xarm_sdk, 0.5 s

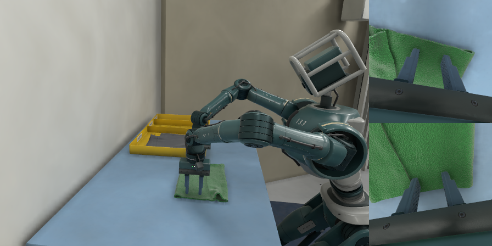R 508 -110 28, 0 1 -100, 100 6 0, 37. L 493 157 26, 1 1 -100, 100 6 1, 37. Base. Camera 383 1144 555, 15 -95 -26, -99 -16 2
right.set_servo_cartesian([508.3, -110.3, 28.1, -180.0, -0.4, 93.5])
right.set_gripper_position(286)
left.set_servo_cartesian([493.0, 156.9, 26.4, 179.4, -0.5, 93.3])
left.set_gripper_position(289)
base.move(0.0, 0.0, 0.0)

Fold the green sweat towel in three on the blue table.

right.set_servo_cartesian([508.2, -110.1, 21.3, -180.1, -0.4, 93.4])
left.set_servo_cartesian([492.5, 157.0, 19.8, 179.3, -0.5, 93.3])
base.move(0.0, -0.2, 0.0)
